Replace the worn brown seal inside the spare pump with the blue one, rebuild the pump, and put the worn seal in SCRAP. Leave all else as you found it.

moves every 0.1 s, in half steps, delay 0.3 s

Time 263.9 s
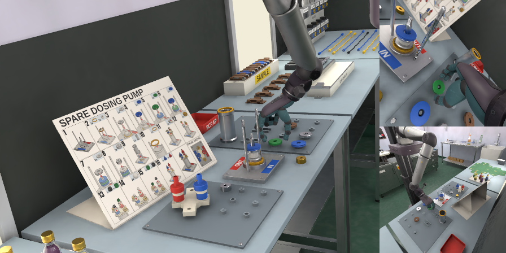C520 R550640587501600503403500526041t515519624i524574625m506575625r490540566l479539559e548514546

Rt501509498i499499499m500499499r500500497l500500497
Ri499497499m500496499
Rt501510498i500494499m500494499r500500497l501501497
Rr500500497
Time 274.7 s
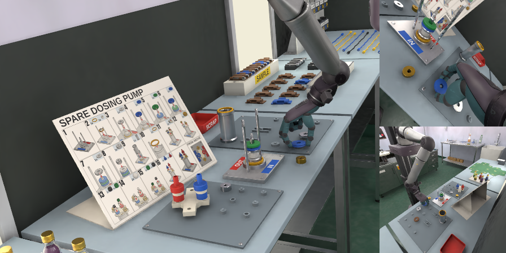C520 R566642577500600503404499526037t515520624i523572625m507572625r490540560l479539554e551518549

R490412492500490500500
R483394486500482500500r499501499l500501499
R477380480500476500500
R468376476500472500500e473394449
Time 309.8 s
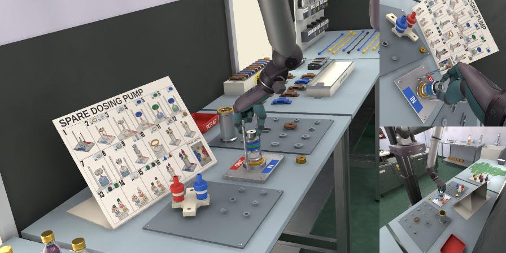C520 R528619553507598521404500529012t515526624i516563625m507544565r491540558l479540553e536487510

R501500498506578497500
R500500496503550499500t501511497i501493498m500501499r500501499
R502500496502512501500t500503499i500498499m500499501r501500500
R505500498499480502500t500498500i500501500l500499501
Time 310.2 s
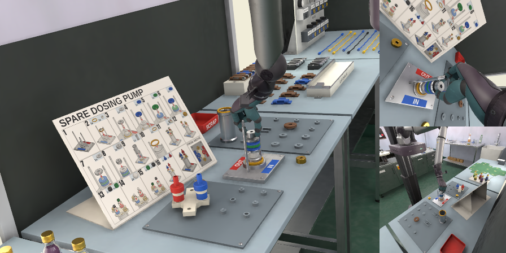C520 R528619553523595520433500574012t516527624i516564625m507544563r490541557l478541552e536492482

R508498502496446503500t500495500i500502500r500499501e481452622
R508498502494420506500t500496500e483452657
R504498497488404509500i500501500e492464673
R502498492480398512500i500502500m500500505r500500502l500500502
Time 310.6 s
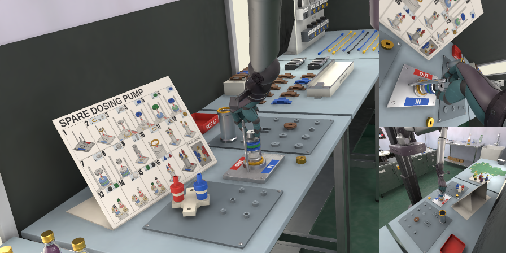C520 R529619553523595521431500573015t516525624i516567625m507543564r491541557l478541552e536492483

R504498493474396511500m500500506r500501505
R505498496468396508500i500502500m499500506r500500504l501499505e525492659
R505496498466394504500t499501500i499501500m499500506r499500506l501498505e526504628
R505496498467390498500t499505500i499497500l501499505
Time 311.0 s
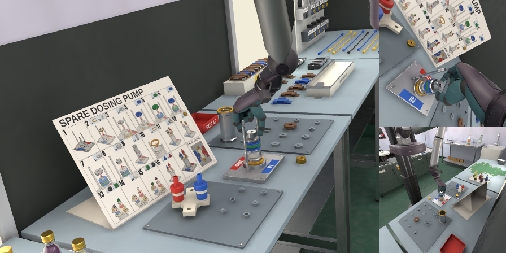C520 R528620554507597522404501528018t515523624i516569625m507543568r491541560l478540554e535487510

R509496500467384493500e519526574
R511498501474402490500t500499500r500500501
R512498502482434490500t500502499i500501500
R512498500491470495500t500506498i500496499m500501500r500500499l500500499
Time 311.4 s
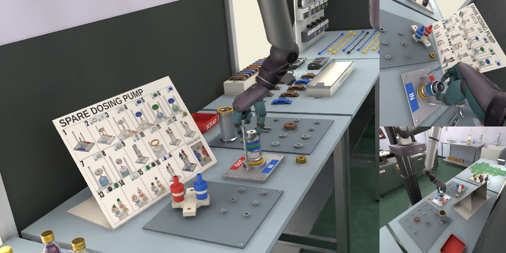C520 R527619553498600509403500476017t515523625i515568625m506543573r490540565l479539559e538488525

R508498498498498499500t501512498i502491498m500500497r500500497l500500497
R505498496505532503500t501514497i502487497l501500497
R501498494514570508500i502487497m500500497r500500497
R500500491523594508500m500500497r500500497l501501497
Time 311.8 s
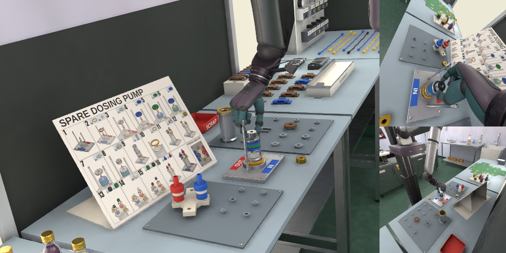C520 R529619553500600499417500445012t515528623i515567625m506543573r490541565l479539559e540491530

R500500491528606506500t502513497m500500497
R500500491530606500500i501490497m500500497r500500497l500500498e474486397
R500500496530606496500m500500497r500501497l500500498e471500357
R499500497529604493500
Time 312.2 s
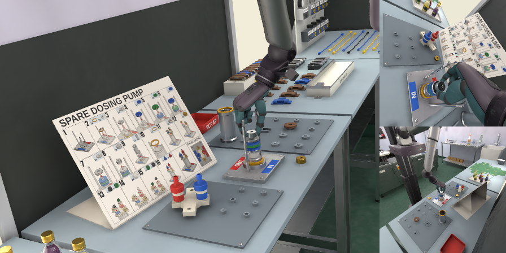C520 R528619553498600510401500485012t514527624i516564625m506543568r490540561l479540555e539487526

R499500497524606493500t504514496m500500497r500501497l500501498e486524308
R500500500518610492500e503546281
R500500500512604495500
R498500499506580497500t500513497m500501499r500501499l500501499
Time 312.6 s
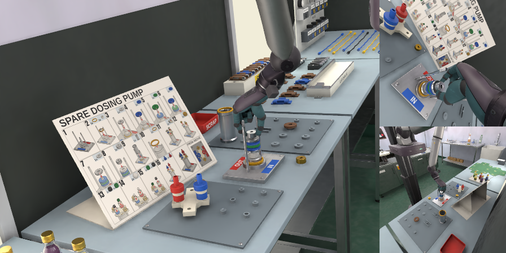C520 R528619553511597523409501541012t515527624i516564625m506543565r490541558l479540553e535487503

R499500497503548499500t499509498i500493498
R503500499502510501500t500502500i500498500m500500501r499500500l500500501
R506500501499476502500t501498500i501501500m500499501r500499500l500499501
R508498502497440505500t501497500i501501500
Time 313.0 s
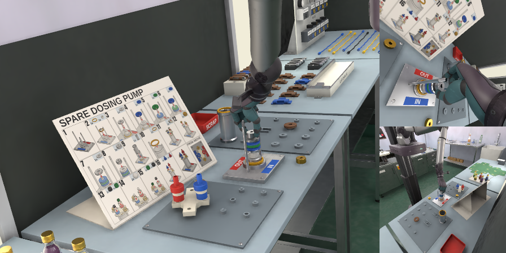C520 R528619553525595519438500579012t516528624i516565625m506544563r490542556l478541551e538496476

R506498501492412507500e480448667
R504498497485398510500
R502498492478392511500i499502500m500500503r500499502l501500502
R502498492472392510500t499499500m500500506r500499506l501499504
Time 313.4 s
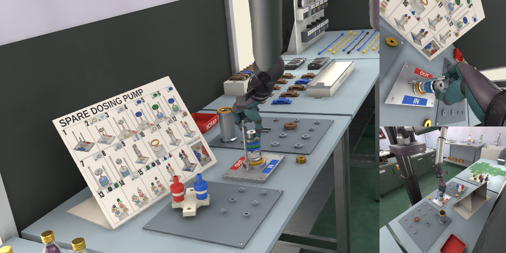C520 R529619554519595524422500563015t517525624i516567625m506543564r490541557l478540552e535490490

R503496495467392507500i499503500m500500506l500499503e523500654
R504496497464390503500t498503500i499497500m500501507r500500507l500499506e523510624
R505496498465386497500
R510496499468386492500t499499500l501500503e515530568
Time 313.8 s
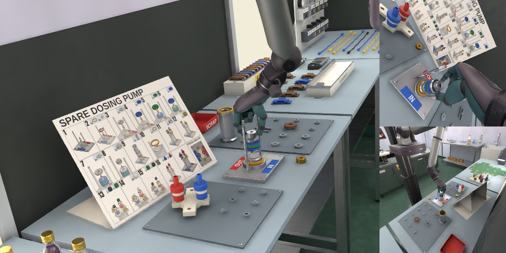C520 R528620554503598518400501509017t517524624i515569625m506543569r490540561l478539555e536488516

R512498500475414491500t499502500i500499500m500500501e508528539
R512498500486448492500t500507499i501496499m500500499r500500499l500500499
R510498499493482496500t501513497i502490497m500500497r500500497l500500497
R507498495500510500500t501514497i502487496l501500497
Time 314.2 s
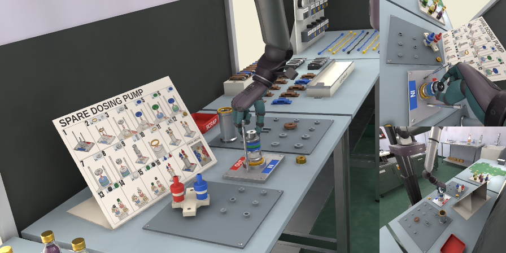C520 R528620553499600502412500452016t515524624i515566625m506544574r490540566l479539560e539492528

R504498493509546505500i502486496m500500497r500500497
R502498492518580510500m500500497r500500497l501501497
R502498492526600507500m500500497
R502500492529608505500i502488497m500500497r500500497l500500498
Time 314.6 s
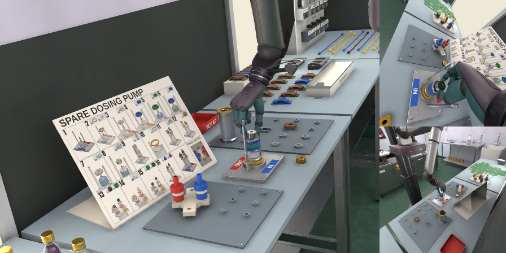C520 R528620553500600501413500451012t514528624i515565625m506544571r490540563l479539557e539492528

R500500491530608498500m500500497r500500497l500500498
R499500493530606496500
R500500496527606492500t504514496i501490497m500500497r499501498l500501498
R499500497520606493500e493522316
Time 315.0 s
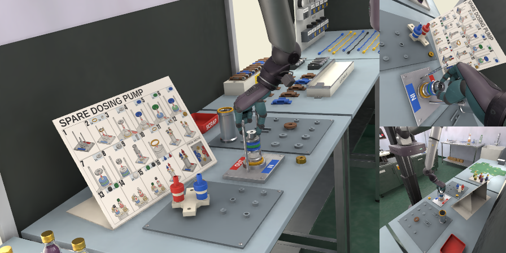C520 R528620553501599515400500505012t514526624i516564625m507544567r491540559l479540554e537487519

R501500498515606492500
R501500498509594496500m500501498r500501499l500501499
R500500496505570498500
R498500495502544501500
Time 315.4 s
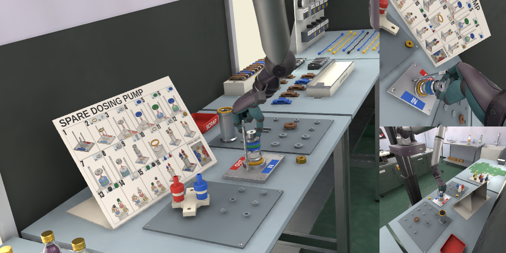C520 R528620553518596523419501559012t517527624i516564625m507544564r490541557l479541552e535489493

Rt499513497r500501499
hold
hold
hold
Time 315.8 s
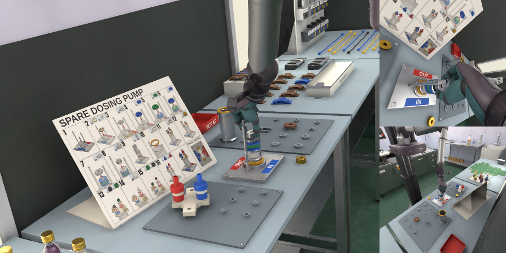C520 R528620553525595518442500581012t516528624i516565625m507545562r490542557l478541551e538497473

Rt503512497i502487496r500501500
R502498501t502510498i501490497
R504498500500488500500t501504499i501496499
R506498501499472502500t500499500i500501500r500499500
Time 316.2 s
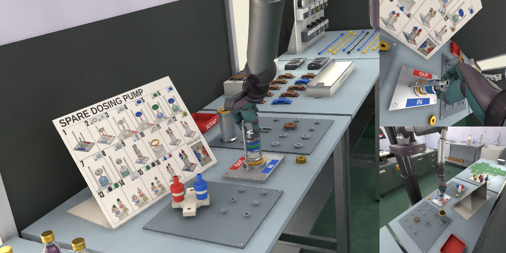C520 R528620553525595518443500582012t515528624i516565625m507545562r490542556l478541551e539498471

R508498502496446503500t500497500i500503500
R508498502493424505500e478442666
R506498501489406508500
R504498497481398510500m500500501
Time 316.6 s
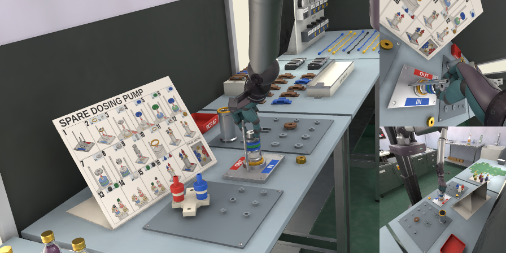C520 R528620553524595520436500577014t515527624i515567625m507545562r490542556l478541551e538496476

R505498496474396511500t500499500i500501500m500499505r500498503l501498502
R505498496468396508500e524488666
R507496499468396505500m500499504r500500502l500499502e526504632
R506496501468392501500t500499500i500496500m500500508r500500508l500499507e525516605
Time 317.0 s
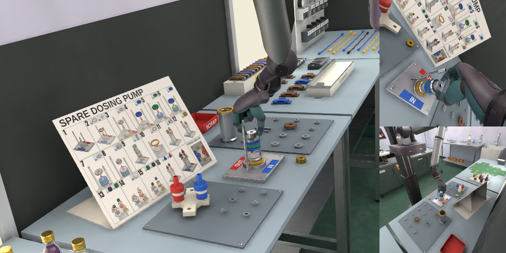C520 R528620554508597522405501530017t515524624i515569625m507545564r490541557l479541552e535487509

R510498503469386494500e517528573
R511498504474398490500i500496500e512532550
R514500503482428490500t500504500i500499500r500500501
R512500502490464492500t500508499i501495499m500500498r500500498l500501499
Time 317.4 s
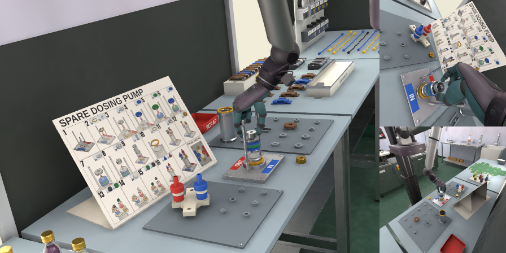C520 R527619553498600509402500479018t515522624i515568625m507543571r491540563l479539557e538488524

R510498499496494498500t500513498i501490497m500500497r500500497l501500497
R506498497504524502500t501513497i502487496m500500497r500500497l501500497
R503500495512562507500t501512497i502486496m500500497r500500497l501501497
R501500494521590507500t502512497m500500497r500500497l501500497
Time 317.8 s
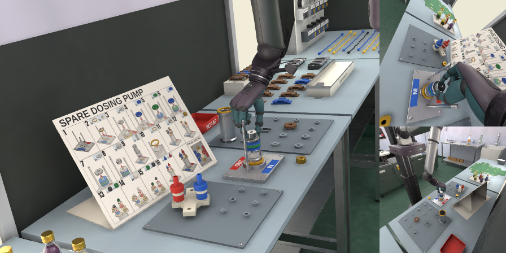C520 R528619553500600499417500445013t515526624i516566625m507544573r490540565l479539559e540491530

R502500492527604505500m500500497r500500497l500500498
R502500492529604502500t503514497m500500497r500500497l500500498
R501500494529604497500i501489497m500500497r499500497l500500498e472496368
R500500496529604493500
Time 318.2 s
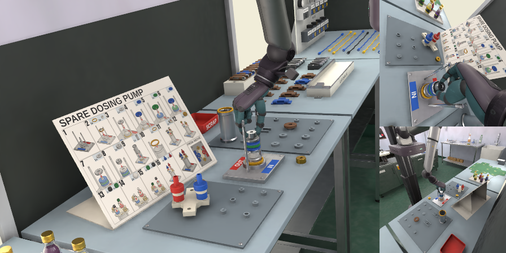C520 R528620553498600508402500481013t514526624i516563625m507544569r491540561l479539555e539487527

R499500497527606492500m500500497r500501498l500501498
R502500501521610491500e498536287
R502500501514610492500
R501500498507590495500m500501498r499501499l500501499
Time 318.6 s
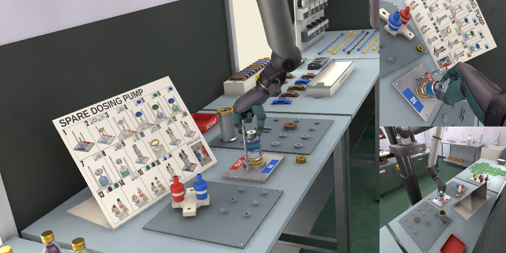C520 R528620553507598521405501530013t515526624i516563625m507544566r490540558l479539553e536487512

R500500496504560500500t499512497i501491497m500501499
R504500497502520501500t499504499i500496499r500501500
R505500498499486502500t500498500i500500499m500499501r501499501l500499501
R508500502496450503500t501496500i501502500e479450609
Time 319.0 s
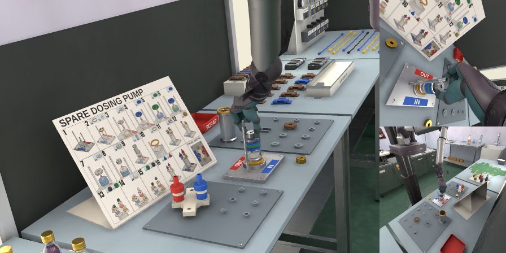C520 R528620553524595519438500578013t517527624i515564625m507545563r490541556l478541551e537495476

R508498502494420506500t500496500
R505498498488400509500t500497500i500501500
R501498494480390512500t500499500i500502500m500500503r500500502l501500502
R502498492471388512500t499500500i499503500m500500506r500499503l501498503e512482679
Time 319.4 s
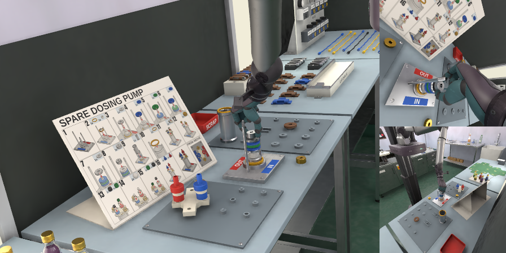C520 R529620554521595523425501566017t517524624i516567625m507544564r491540557l478540552e535491487

R504496493467390507500m500499507r499500504l500499505e521496657
R505496496464390503500t498503500i499498500m499500508r499500507l500500506e522508623
R506496497464386499500t499505500i500496500
R510498499467384493500e515534572
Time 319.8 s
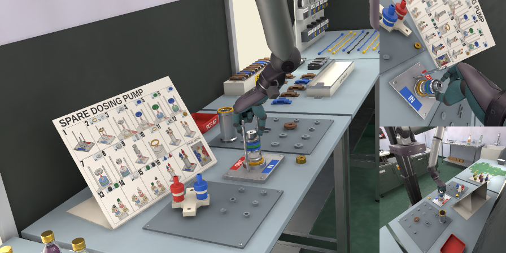C520 R528620554503598519401501512019t516523624i515570625m507543569r491540561l479539555e536488515

R512498500475406491500t500501500i501500500e511530547
R512498500483440493500t500505499i500497499m500500499r500501499l500500499e505520523
R509498496491476495500t501511498i501490498m500500497r500500497l500500497e503508511
R506496497498502499500t501514496i501486496l501500497e500498500
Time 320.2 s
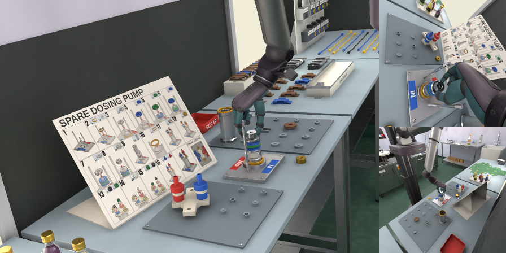C520 R528620553499600503411500454015t515525625i516567625m506544574r490540566l479539560e539492527

R503496495507540504500m500500497r500500497e499482490
R502498492516576509500t502513497i502486496m500500497r500500497l501501498
R502498492525598509500m500500497l501500498e494462465
R502498492529606505500m500500497r500500497l500500498e487470436
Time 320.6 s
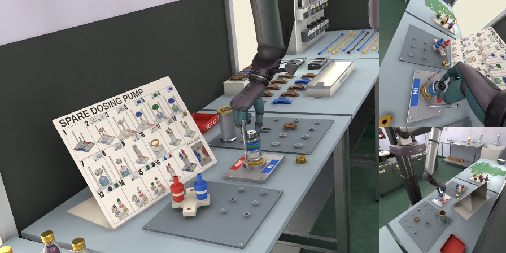C520 R528620553501600500415500447012t514528624i515566625m506544572r490540563l479539557e539493528

R502498492530606500500t503515496i502489497m500500497l500500498e479480400
R501500494530606496500m500500497r500501497l500500498e478494369
R498498495529606493500
R499498497523606492500i501489497m500500497r500501498l500501498e491516315
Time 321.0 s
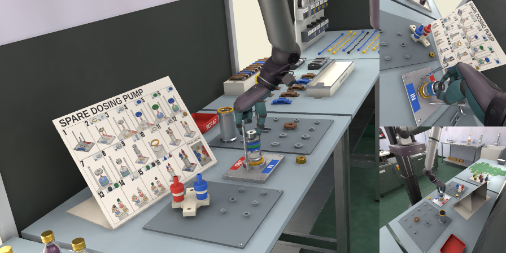C520 R528620553499599513400500495012t514526624i516564625m506544568r490540560l479540554e538488524

R498498499515606492500
R498500499509598496500
R499500497505574498500t500515496m500501499r499501499l500501499
R498498495502544501500t500510498i501493498r500501499
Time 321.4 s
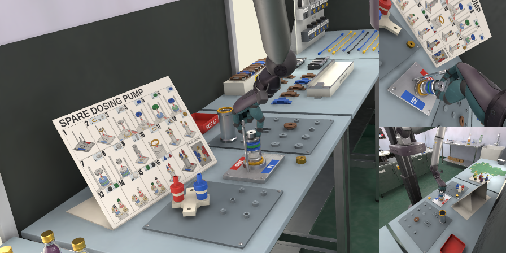C520 R528620553515596523414501551012t516527624i516564625m506544564r490541557l478541552e535488502

R500498496500508500500t500502500i500498500m500500501r500500501l500500501
R504498497499476502500t501498500i500501500m500499501r500499501l500499501
R506498501496444503500t502496500i500502500e481450622
R506498501494420506500
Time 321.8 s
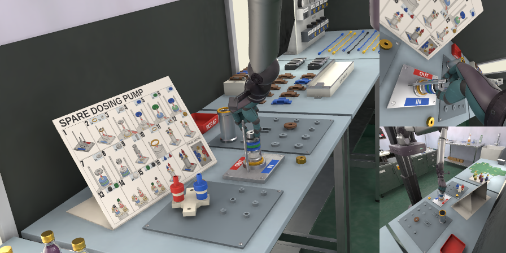C520 R528620553524595519439500579013t514527624i515565625m506545563r490541556l478542551e537495476

R505498498486404508500
R503498495478398511500t500499500i500502500m500500504r500500503l501500502
R504498493472396510500t499500500i500502500m500500506l500500503e517484673
R505496496468396508500i500502500m500500506l500499503e526498653
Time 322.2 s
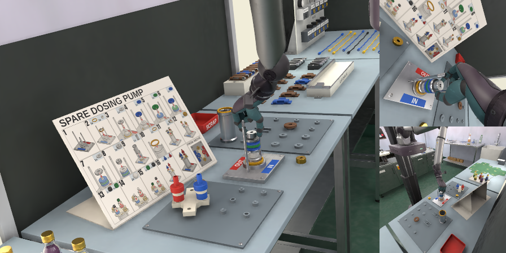C520 R529620554516596525415500552017t516524624i515567625m506544564r490541557l478541552e535489497

R505496498468394505500t499502500i500498500m500500507r500500506l501498506e525510621
R506498501467390498500t499505500i499496500
R510498503468386492500t499501500e518528571
R511498504475406491500t500503500i500499500e510530544
